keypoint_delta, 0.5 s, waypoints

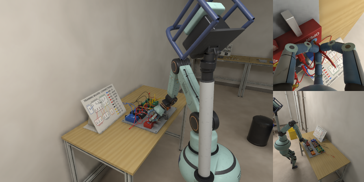R 102 768 1199, -70 70 -15, -67 -71 -21, 7, tips 0 -8 133, 12 6 134, -12 7 134. Base. Camera 1661, 0 39 92, 100 0 0

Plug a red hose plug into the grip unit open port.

R488493497534525508522527504t500517486i475486476m525486477 B500500500
